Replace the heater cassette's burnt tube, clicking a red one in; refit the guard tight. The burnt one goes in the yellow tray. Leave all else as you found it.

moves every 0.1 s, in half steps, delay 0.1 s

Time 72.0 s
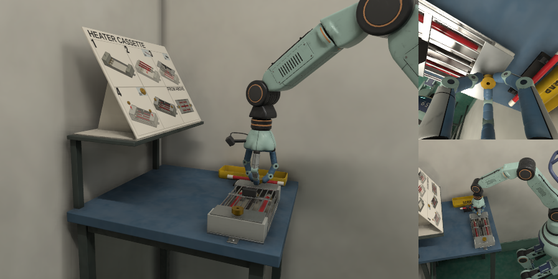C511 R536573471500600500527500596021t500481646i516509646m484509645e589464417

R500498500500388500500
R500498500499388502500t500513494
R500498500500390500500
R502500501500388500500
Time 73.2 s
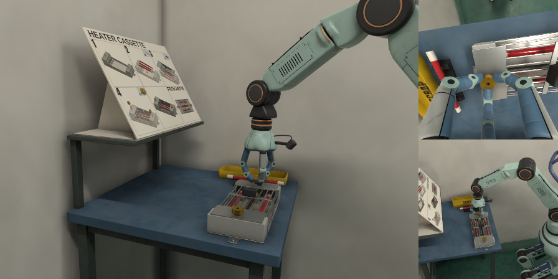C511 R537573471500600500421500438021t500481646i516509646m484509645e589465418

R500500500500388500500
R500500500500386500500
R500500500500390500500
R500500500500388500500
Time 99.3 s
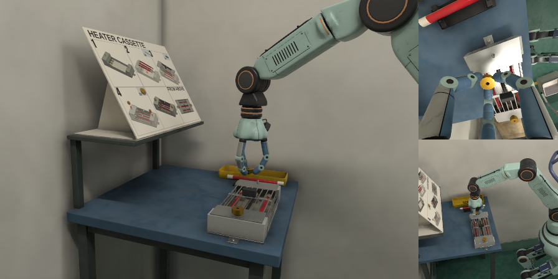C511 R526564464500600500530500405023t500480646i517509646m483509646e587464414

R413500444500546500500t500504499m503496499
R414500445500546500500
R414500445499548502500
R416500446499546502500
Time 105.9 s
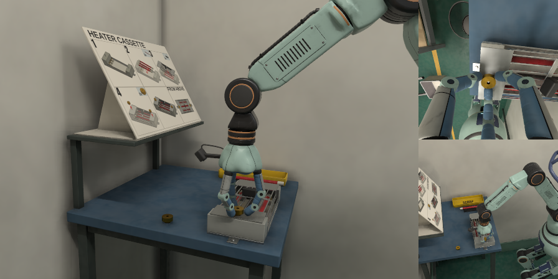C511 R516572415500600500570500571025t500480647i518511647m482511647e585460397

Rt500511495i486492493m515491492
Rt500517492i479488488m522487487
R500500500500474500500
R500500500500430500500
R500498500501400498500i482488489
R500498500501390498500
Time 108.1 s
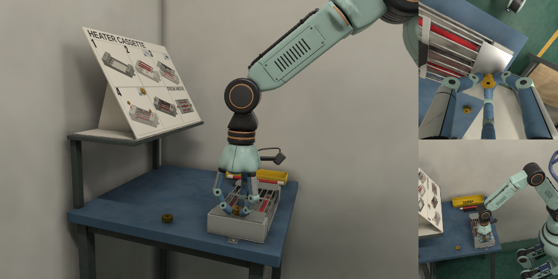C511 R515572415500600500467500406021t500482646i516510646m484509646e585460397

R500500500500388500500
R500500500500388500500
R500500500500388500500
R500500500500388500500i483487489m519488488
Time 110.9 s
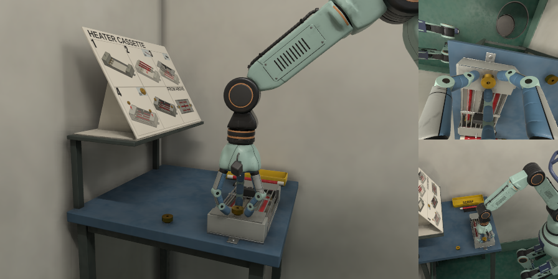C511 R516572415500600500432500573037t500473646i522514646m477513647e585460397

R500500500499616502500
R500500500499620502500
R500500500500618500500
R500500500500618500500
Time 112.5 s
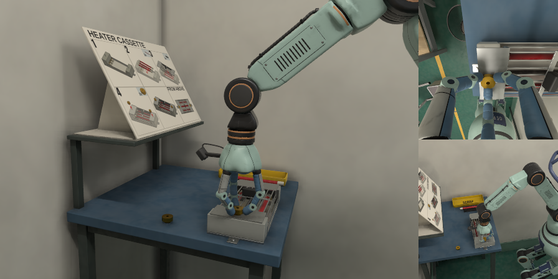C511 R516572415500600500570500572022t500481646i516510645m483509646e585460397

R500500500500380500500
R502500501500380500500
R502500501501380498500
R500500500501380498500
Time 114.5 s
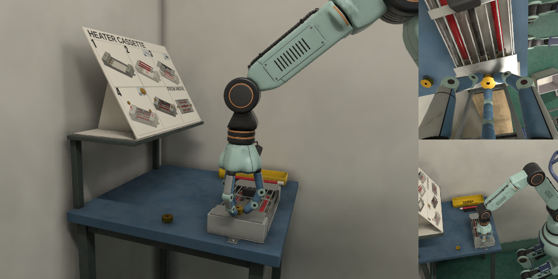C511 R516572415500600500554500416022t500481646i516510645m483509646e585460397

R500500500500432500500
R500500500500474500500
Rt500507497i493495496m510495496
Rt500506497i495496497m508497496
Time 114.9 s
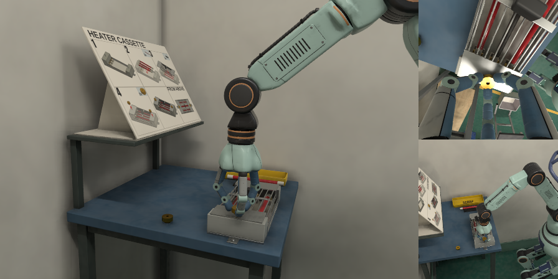C511 R516572415500600500589500455022t500481646i516510645m483509646e585460397

Rt500504498i496497498m506498497
R500500500500504500500t500502499i498499499m502499499
R500500500500514500500t500499500i500501500m499500500
R500500500500554500500t500497500i502502500m497501500
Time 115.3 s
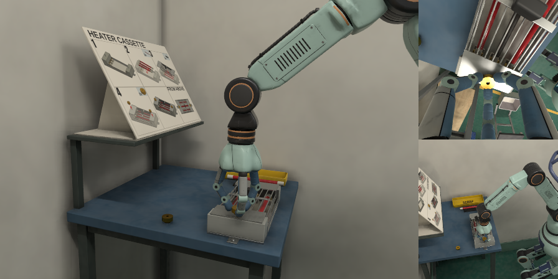C511 R516572415500600500589500454023t500480646i516510645m483509646e585460397

R500500500500596500500t500495500i504503500m496502500
R500500500500614500500i503502500
R500500500500618500500i502501500
R500500500500620500500i502501500m498501500
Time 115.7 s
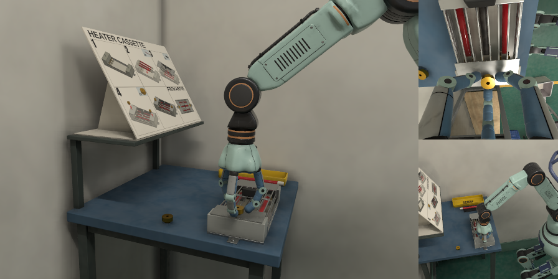C511 R516572415500600500548500412031t500476646i520512645m479511646e585460397

R500500500502620501500t500499501i502501501
R500500500502618501500m499501501
R498500499499618502500t500499501i502500501
R498500499499618502500t500499500
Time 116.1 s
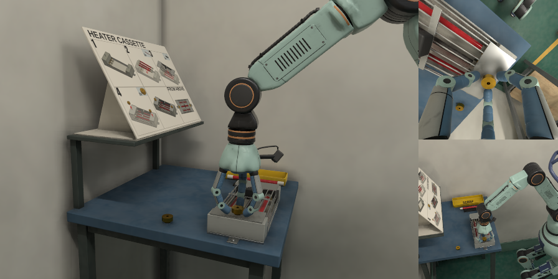C511 R516572415500600501462501408035t500474647i522513646m478512646e585459397

R500500500500618500500
R500500500500620500500
R500502500500618500500
R500500500500616500500
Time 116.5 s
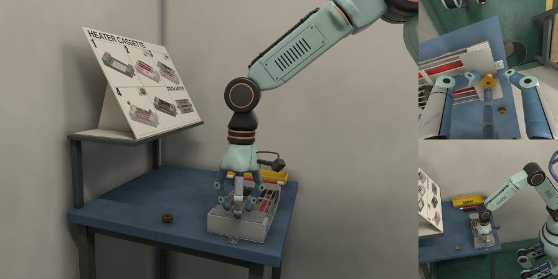C511 R516572415500600501404500472036t500474647i523513647m477513647e585460397

R500500500499618502500
R500500500499620502500
R500500500500618500500
R500500500500618500500
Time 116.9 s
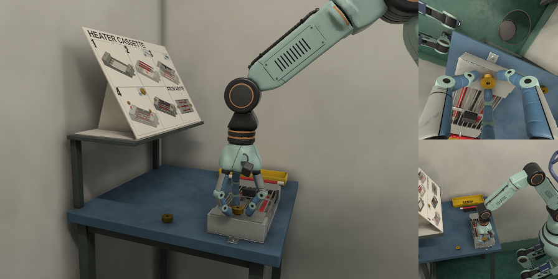C511 R516572415500600500417500556036t500474647i523513647m477513647e585460397

R500500500500620500500
R502500501500618500500
R500500500502618501500
R500500500502618501500
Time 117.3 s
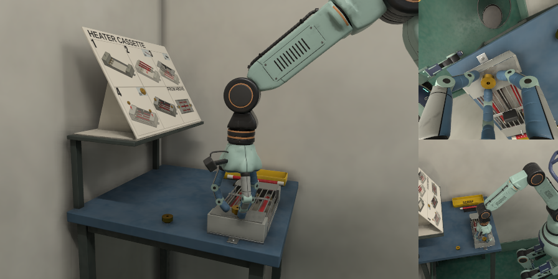C511 R516572415500600500491500600036t500474647i523513647m477513647e585460397

R500500500500618500500
R500500500499618502500
R500500500502620501500t500505500i496498500m505497500
R500500500500618500500
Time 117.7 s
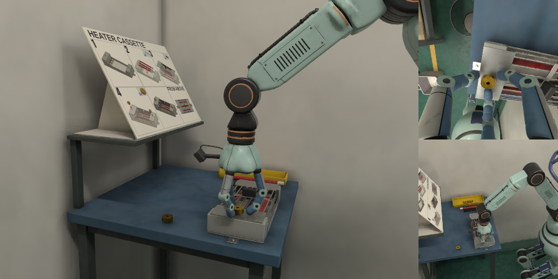C511 R516572415500600500572500569036t500474647i523513647m477513647e585460397

R500500500500610500500t500505500i496498500m505497500
R500500500500570500500t500501500i499499500m502499499
R500500500500524500500t500505498i494497498m506497497
R500500500500460500500t500508497i490494496m511494495
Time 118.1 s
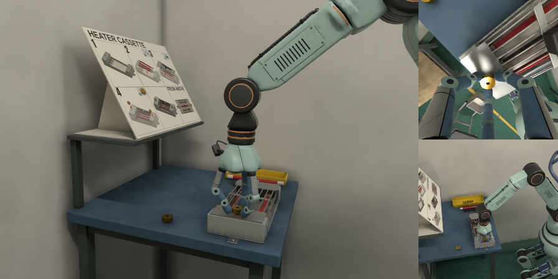C511 R516572415500600500600500503027t500479647i519511647m482510647e585460397

R500500500500406500500t500506498i493496497m508495497
R500498500500384500500t500506498i494495497m509495496
R500498500500382500500t500507497i493494496m510495495
R500500500500380500500t500508496i491494495m511494494
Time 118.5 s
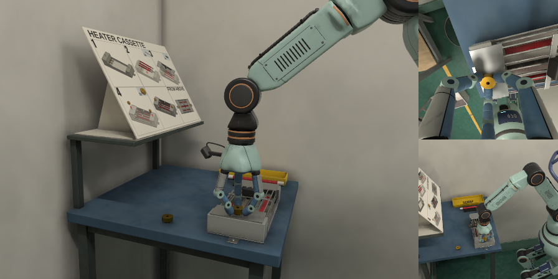C511 R516572415500600500584500554022t500480646i516510646m484509646e585460397

R500500500500380500500t500509496i490493495m512493494
R500498500500380500500t500509496i489493494m513493493
R500498500500380500500
R500500500500380500500
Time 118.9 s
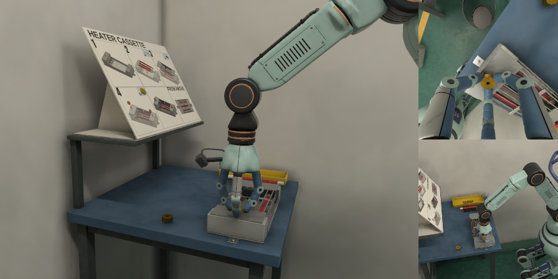C511 R516572415500600500510500599021t500481646i516510646m484509646e585460397

R500498500501380498500i490492494
R501498498501380498500
R501500498498382499500
R500498500498380499500
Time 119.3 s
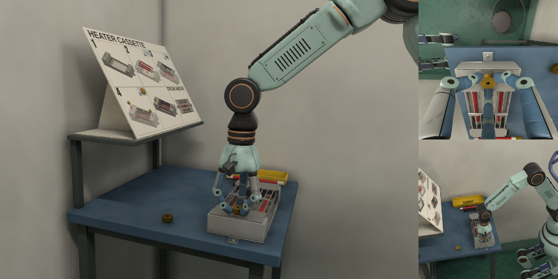C511 R516572415500600501428499570021t500481646i516510646m484510646e585460397

R500498500501382498500
R501500498500380500500
R503500499500380500500
R502498501500380500500
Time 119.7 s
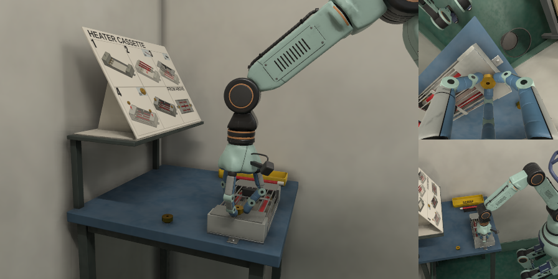C511 R515572415500600500401500488021t500481646i516510645m484510646e585460397

R500498500501382498500
R502500501501382498500m512492493
R502500501500380500500
R502498501500378500500
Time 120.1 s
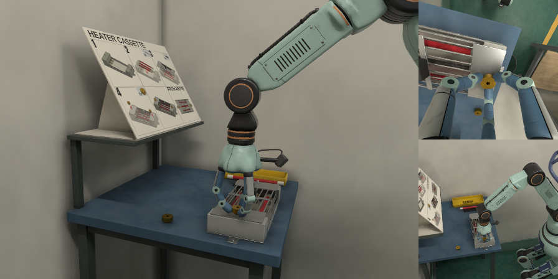C511 R515572415500600500447500415021t500481646i516510645m485510646e585460397

R502500501501382498500
R502500501501382498500
R500500500500380500500
R499500502500380500500
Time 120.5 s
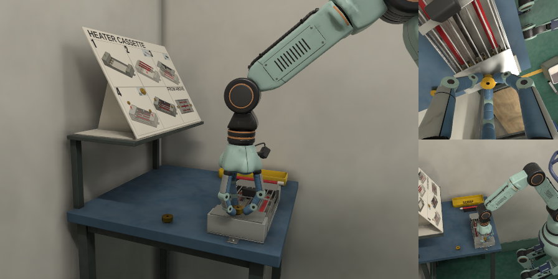C511 R516572415500600501534500406021t500481646i516510645m484509646e585460397

R501498503500388500500
R499500502500428500500
R499500502500476500500
hold
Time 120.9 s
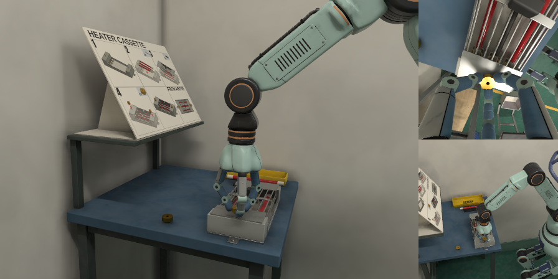C511 R516572415500600500589500454021t500481646i516510645m484509646e585460397

hold
R500500500500504500500t500505498i495496497m506496497
R500500500500514500500t500499500i499500500m501500500
R499500502500554500500t500498500i502501500m498501500
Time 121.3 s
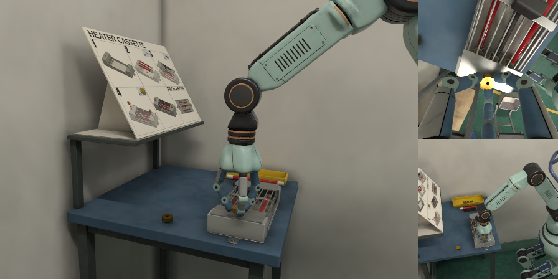C511 R516572415500600500589500454022t500481646i516510645m484510646e585460397

R499500502500596500500t500496500i503502500m496502500
R500500500500614500500t500496500i503502500
R500500500500620500500
R500498500500618500500t500498500i502501500m497501500
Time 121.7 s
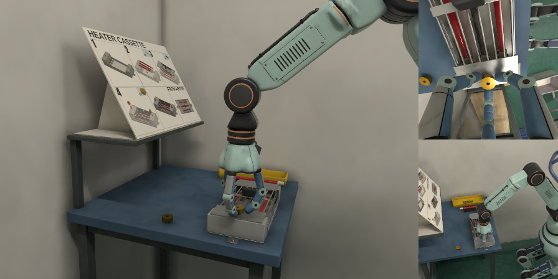C511 R516572415500600500538500408030t500476646i519512646m481512646e585460397

R500498500502618501500i502501501
R500500500502618501500t500498501i502501501m497501501
R500500500500620500500i502501501
R500500500500620500500
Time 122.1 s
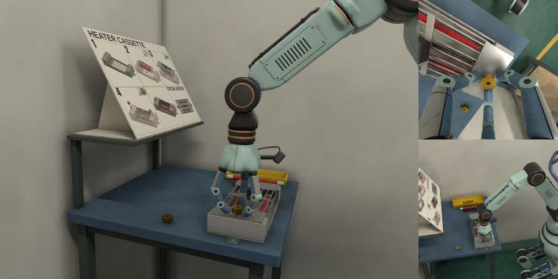C511 R516572415500600501452501412034t500474646i521513646m478513646e585459397

R500500500499618502500
R500500500499618502500
R500500500500620500500i501500500
R500500500500620500500
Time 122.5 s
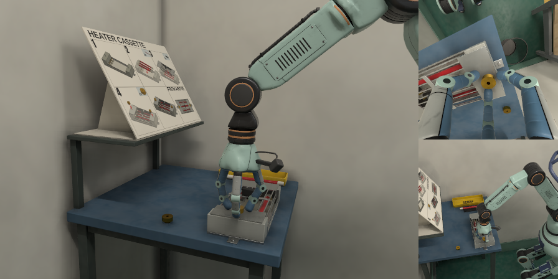C511 R516572415500600500402500481036t500474647i522513647m477513647e585459397

R500500500500620500500
R500500500499618502500
R500500500499620502500
R500500500500618500500
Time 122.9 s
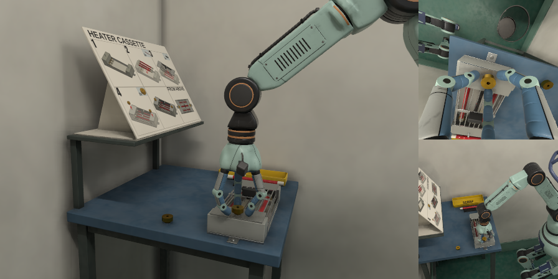C511 R516572415500600500424500565037t500474647i523513647m477513647e585460397

R500500500500618500500
R500500500500618500500
R502500501500618500500
R500500500502618501500
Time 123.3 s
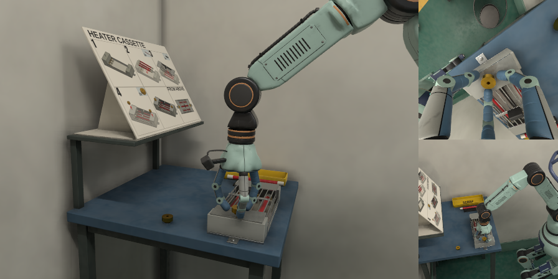C511 R516572415500600500502500600037t500474647i523513647m477513647e585460397

R500500500502620501500
R500500500500618500500
R500500500500618500500t500506500i496498500m505497500
R500500500500620500500
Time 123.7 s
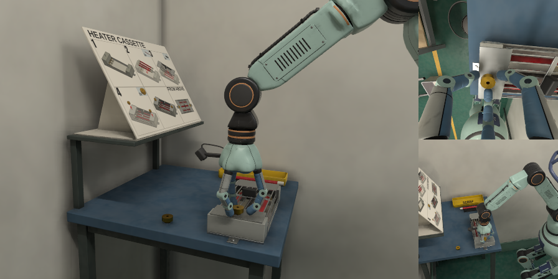C511 R516572415500600500579500561036t500474647i523513647m477513647e585460397

R500500500500610500500t500506500i496498500
R500500500502572501500t500501499i499499499m501499499
R500500500502522501500t500505498i495497498m505497498
R500500500500458500500t500508496i490495495m510494495
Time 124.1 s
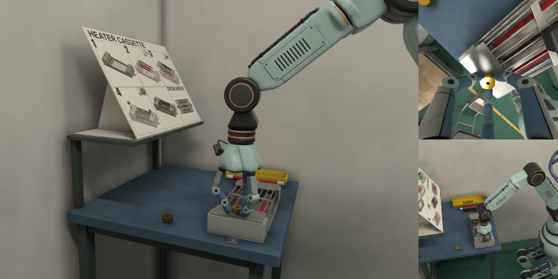C511 R516572415500600501600500501027t500479647i519511646m481511647e585460397

R500500500498408499500t500507498i493496498m508496497
R500500500500384500500t500505498i496497498m507497497
R500498500500378500500t500506498i495496498m508497497
R500500500500380500500t500507497i494495497m509496496
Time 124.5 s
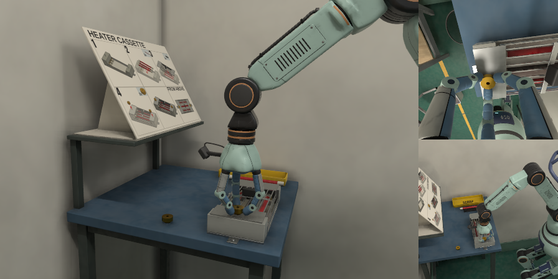C511 R516572415500600500578500563023t500481646i516510645m483509646e585459397

R500500500500380500500t500508497i492494496m511495495
R500500500500380500500t500509496i491493495m512494494
R500500500501380498500t500510496i490493495m513493494
R500500500501380498500
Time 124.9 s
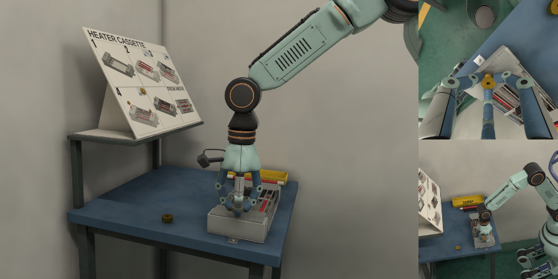C511 R516572415500600501499499600022t500481646i516510645m483510646e585459397

R500500500498380499500
R500500500498378499500
R500500500500380500500
R500500500500380500500
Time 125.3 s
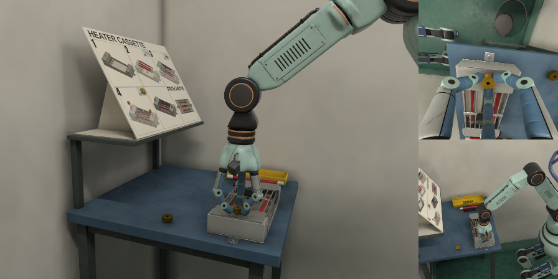C511 R516572415500600500421500561022t500481646i516510645m483510646e585460397

R500500500501380498500
R500500500501382498500
R500500500500382500500
R502500501500378500500
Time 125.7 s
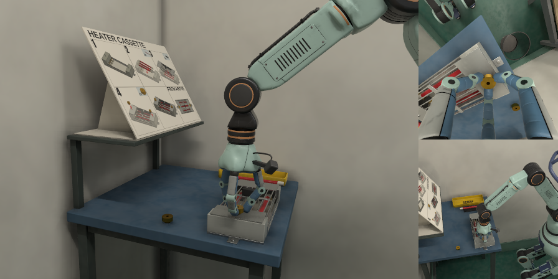C511 R516572415500600501403500477022t500481646i516510645m483510646e585460397

R502500501500382500500
R500500500501382498500
R500500500501380498500t500509496i490492494
R500500500501380498500
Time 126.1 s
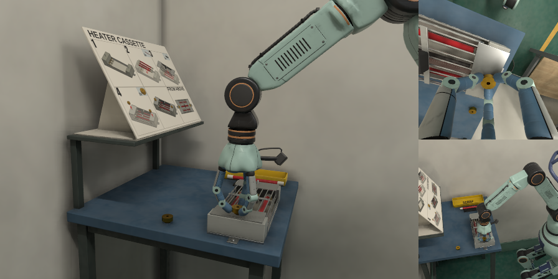C511 R516572415500600501458500409022t500482646i516510645m483510646e585459397

R502500501500380500500
R502500501500380500500
R500500500500380500500
R500500500501380498500
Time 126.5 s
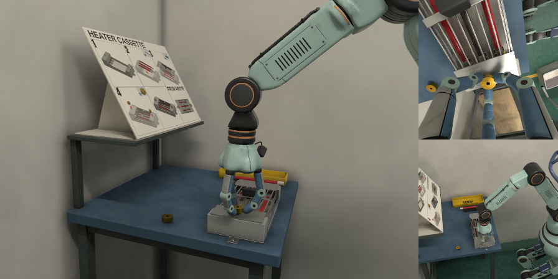C511 R516572415500600500543501410021t500482646i516510645m483510646e585459397

R500500500501386498500
R500500500500428500500
hold
Rt500507497i493493496m511494495
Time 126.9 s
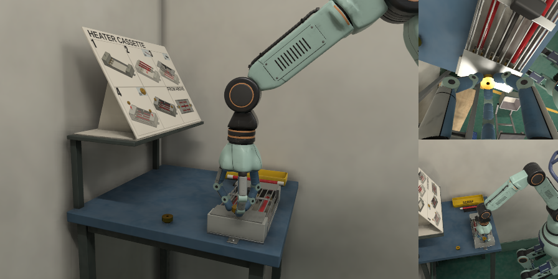C511 R516572415500600500589500455021t500481646i516510645m483510646e585459397

Rt500506498i495494498m509495496
Rt500504498i496495498m507496497
R499500502500502500500t500502499i498499499m502499499
R499500502500514500500t500499500i500501500m499501500
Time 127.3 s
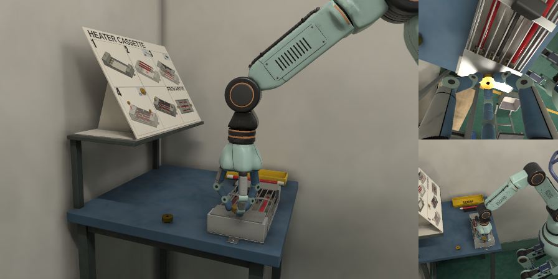C511 R516572415500600500589501455022t500481646i516509645m483510646e585459397

R499502502500554500500t500497500i502502500m497502500
R500502500500594500500t500495500i504502500m496502500
R500500500500614500500
R500498500500618500500t500497500m497501500
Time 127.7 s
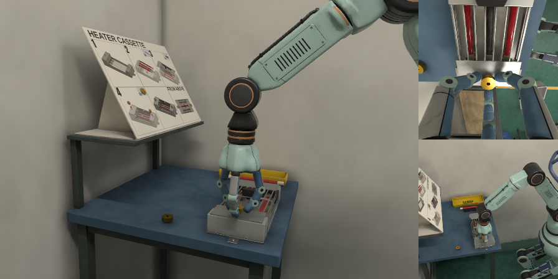C511 R516572415500600500557500418030t500477646i519511645m480512646e585460397

R500500500500618500500t500498500
R500500500500618500500i502501501
R500500500500618500500t500499500
R500500500500618500500t500499500i502501501
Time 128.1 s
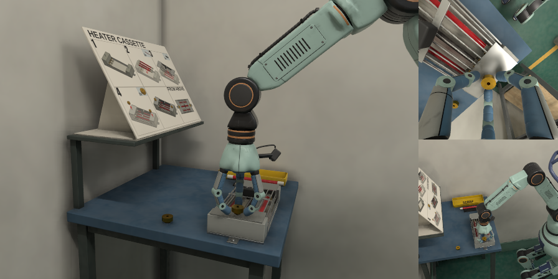C511 R516572415500600500472500404034t500474646i521512646m478513646e585460397

R500500500500616500500m499501500
R500500500500618500500
R500500500500620500500
R500500500502618501500
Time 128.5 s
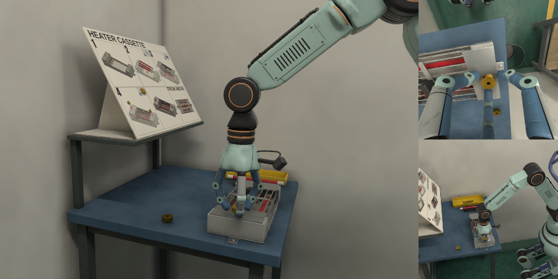C511 R516572415500600500408500461036t500474646i522513647m477513646e585460397

R500500500502618501500
R500500500499618502500
R500500500499618502500
R500500500500618500500
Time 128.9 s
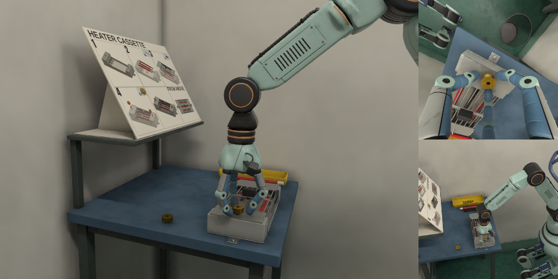C511 R516572415500600500411500546037t500474646i522513647m477514646e585460397

R500500500500618500500
R500500500500616500500
R500500500502616501500
R500500500502618501500
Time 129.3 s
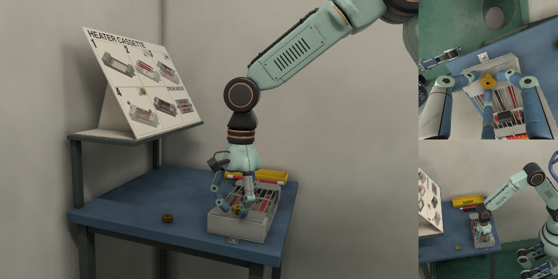C511 R516572415500600500479500598037t500474646i522513647m477514646e585460397

R500500500499620502500
R500500500499620502500
R500500500500618500500
R500500500500618500500t500504500i496497500m504498500
